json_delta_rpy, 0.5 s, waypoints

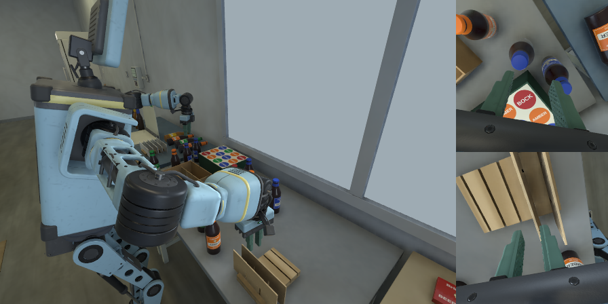R 319 -534 900, 0 -1 -100, -100 8 0, 22. L 529 298 996, -5 7 -100, 76 65 1, 47. Base. Camera -25 -883 1444, 54 73 -42, 80 -60 -3

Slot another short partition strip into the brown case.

{"right": {"position": {"x": -4.6, "y": -40.3, "z": -8.3}, "rotation": {"roll": -0.4, "pitch": 0.2, "yaw": 4.7}}, "left": {"position": {"x": -0.1, "y": 0.0, "z": -0.1}}, "base": {"forward": -0.2, "left": 0.0, "turn_left": 0.0}}
